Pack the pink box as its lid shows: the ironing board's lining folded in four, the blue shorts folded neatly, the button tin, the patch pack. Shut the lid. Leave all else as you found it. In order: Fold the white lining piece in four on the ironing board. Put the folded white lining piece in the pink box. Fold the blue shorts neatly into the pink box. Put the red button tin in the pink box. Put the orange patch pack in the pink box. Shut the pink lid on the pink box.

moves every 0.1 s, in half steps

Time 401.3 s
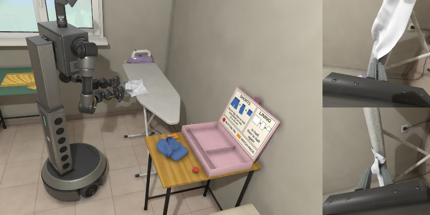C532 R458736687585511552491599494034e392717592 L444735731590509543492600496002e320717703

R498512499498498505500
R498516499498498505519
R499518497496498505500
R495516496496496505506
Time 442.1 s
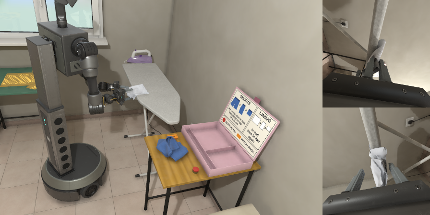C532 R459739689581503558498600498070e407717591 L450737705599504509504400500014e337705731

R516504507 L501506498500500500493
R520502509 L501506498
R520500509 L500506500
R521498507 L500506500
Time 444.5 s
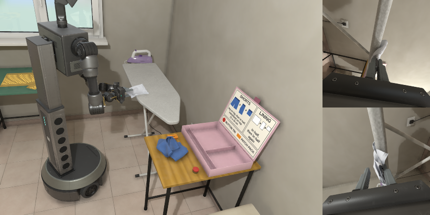C532 R459735689581503558498600498031e408717590 L450739705599504509504400500006e337706729

R500506500500500500480
R500510500
R500510500500500500495
R500506500
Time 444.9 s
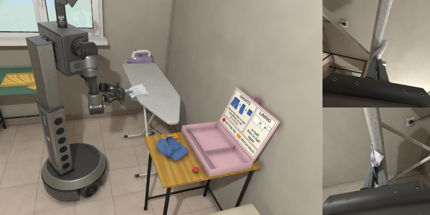C532 R459737689581503558498600498010e407717591 L450739705599504509504400500006e337706729

R500504500500500500496
R500504500
R500504500
R500504500
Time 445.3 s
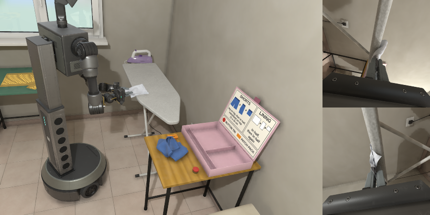C532 R459738689581503558498600498004e407717591 L450739705599504509504400500006e337706729

R500504500
hold
hold
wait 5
R500492500499500502500 L502490501499500502500
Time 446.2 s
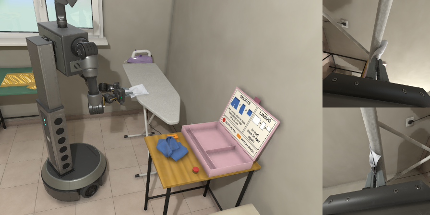C532 R459739689581503558498600498004e407717591 L450739705599504509504400500006e337706729

R502482501498500504500 L504482502498500505500
R504478502498500505500 L504478502498500505500
R505478502498500505500e514496498 L504478502498500505500
R505478504498500505500e514496498 L503478503498500505500
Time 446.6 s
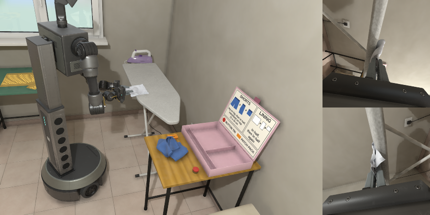C532 R460734689581507558494600496004e409716590 L451735705599507510507400502006e338704733

R505478504497500507500e512498499 L505476504498500505500
R509470504496500509500 L511468505497500507500e513480530
R515458505496500509500 L517458506495500511500
R520454505497500512500 L520454505496500514500
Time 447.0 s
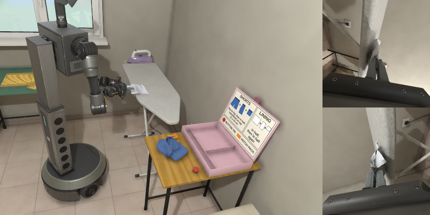C532 R462728690581514558488599493004e412716589 L453728706599514509513401505006e340700739

R522454505497500512500 L520452505497500512500
R521454507495500511500 L519450506495500511500
R521454507495500511500 L521450507495500511500
R524452509496500509500 L524452509495500511500
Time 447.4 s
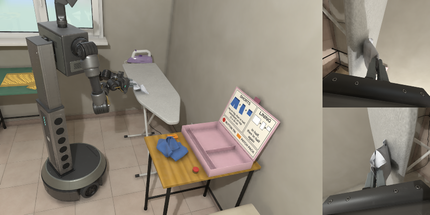C532 R466718691579522557479597490004e415715592 L457718707597522509522403507006e343695745

R526456510496500509500 L529456509496500509500
R531458510496500509500 L529456509496500509500
R531458510496498509500 L529456509496498509500e527468517
R531456510497498507500 L529458509496498509500e528468515
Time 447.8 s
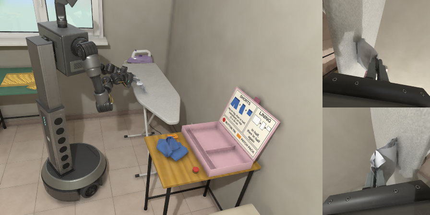C532 R473709693577529557473595487004e420715597 L463709709595529509528405511006e349689748

R529456509497498507500 L529456509497498507500
R524462509497498507500e532492532 L524460509497498507500
R523466508497498507500e529490528 L519464506497498507500
R521468507498498505500e525490527 L517468506498498505500
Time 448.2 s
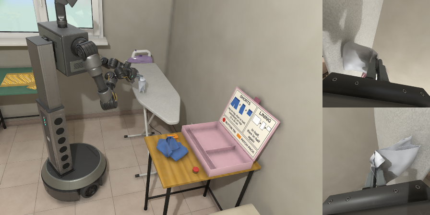C532 R478701695574535557468593484004e427713604 L469700711593535510533407514006e354684750

R519468506498496505500e522492525 L517468506498498505500
R519470506498496505500e523492528 L517470506497496507500
R517470506498498505500e520492529 L515470505
R509482504e511494520 L510482502498498504500
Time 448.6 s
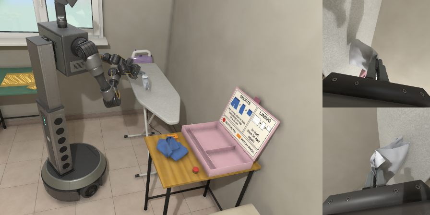C532 R482695696571539558465592482004e431711609 L472694712592539511537408516006e357681749

R504492502499500502500e504498506 L504492502
Re500502500
hold
hold
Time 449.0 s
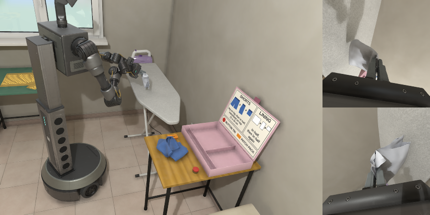C532 R483693696571540558464592482004e432711610 L473693712591540511537409517006e358681748

hold
hold
R500502500
hold
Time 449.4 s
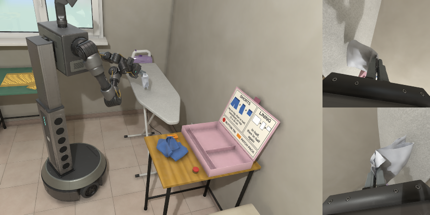C532 R483694697571540558464592482004e432711610 L473693712591539511537409517006e358681748

hold
hold
hold
hold
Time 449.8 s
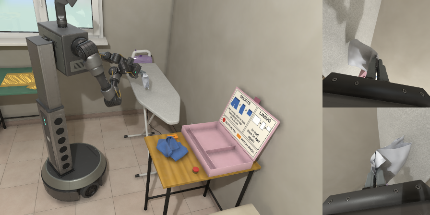C532 R483694697571540558464591482004e432711610 L473693712591539511537409517006e358681748

hold
hold
hold
hold
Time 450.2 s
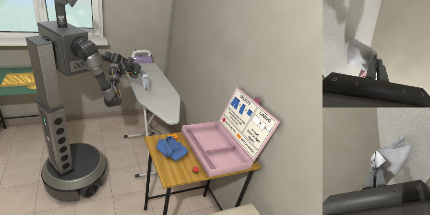C532 R483694697571540558464592482004e432711610 L473693712591539511537409517006e358681748

hold
hold
hold
B500500499
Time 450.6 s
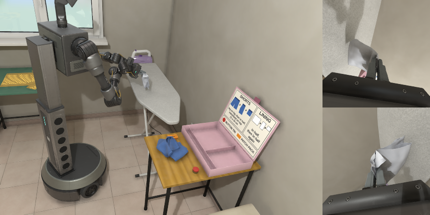C532 R483694697571540558464592482004e432711610 L473693712591539511537409517006e358681748

B501500495
B503500489
B505500482
B506500476
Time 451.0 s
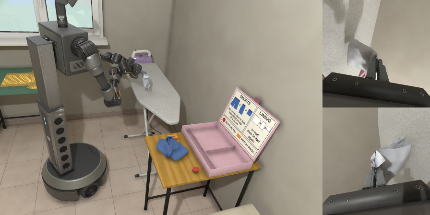C532 R485694693573539556464592483004e432711608 L475693709592539509538409516006e362681748

R501500498 B507500471
L501500498 B508500467
B510500462
R501500498 L501500498 B511500457
